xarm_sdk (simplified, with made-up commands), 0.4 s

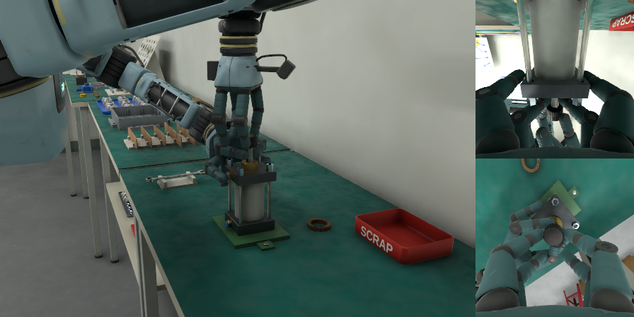R 395 -16 169, 0 0 -100, -67 -74 0, 24, tips 18 -21 131, 19 19 131, -19 18 131, -19 -19 131. L 408 -22 120, 0 -100 -7, 100 0 0, 70, tips 18 39 131, 19 -47 131, -19 -10 131, -19 11 131. Base. Camera 120 -714 359, 35 89 -29, 93 -36 -1
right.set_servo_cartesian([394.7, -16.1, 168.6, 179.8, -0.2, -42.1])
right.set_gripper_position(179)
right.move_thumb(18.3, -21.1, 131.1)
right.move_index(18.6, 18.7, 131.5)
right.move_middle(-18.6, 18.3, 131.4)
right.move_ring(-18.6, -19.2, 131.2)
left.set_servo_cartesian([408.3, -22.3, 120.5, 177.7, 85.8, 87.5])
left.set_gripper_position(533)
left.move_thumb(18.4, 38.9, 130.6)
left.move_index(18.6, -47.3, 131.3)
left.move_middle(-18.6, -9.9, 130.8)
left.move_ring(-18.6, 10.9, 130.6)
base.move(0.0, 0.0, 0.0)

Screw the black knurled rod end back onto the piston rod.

right.set_servo_cartesian([395.6, -14.2, 168.9, 179.7, -0.1, -49.4])
right.set_gripper_position(37)
right.move_thumb(18.4, 3.8, 119.6)
right.move_index(18.6, -17.8, 109.8)
right.move_middle(-18.6, -17.1, 110.3)
right.move_ring(-18.6, 16.2, 111.2)
left.set_servo_cartesian([408.2, -21.6, 120.5, 178.1, 86.0, 87.9])
left.set_gripper_position(419)
left.move_thumb(18.4, 10.3, 123.6)
left.move_index(18.6, -2.3, 120.7)
left.move_middle(-18.6, 25.1, 106.8)
left.move_ring(-18.6, -24.1, 106.6)
